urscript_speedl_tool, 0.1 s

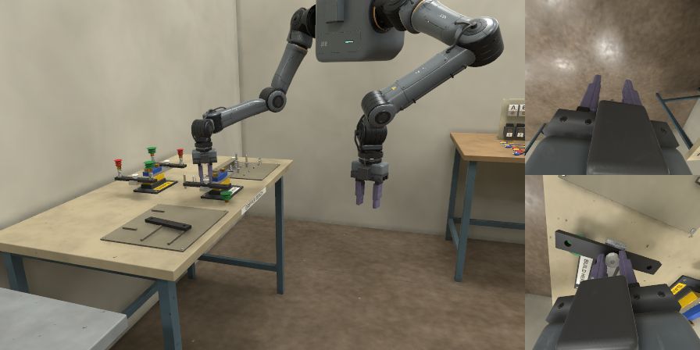R -241 452 1515, 0 100 -1, -98 0 -19, 25. L 301 407 1089, 0 100 0, -77 0 64, 41. Base. Camera 544, -1 28 96, 100 3 0

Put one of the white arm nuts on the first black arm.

speedl(in_tool([0.003, -0.007, 0.000, 0.00, 0.00, 0.35]), a=5) # right
rq_move(224) # right
speedl(in_tool([0.000, 0.000, 0.000, 0.00, 0.00, 0.00]), a=5) # left
rq_move(143) # left
set_base([0.000, 0.000, 0.00])
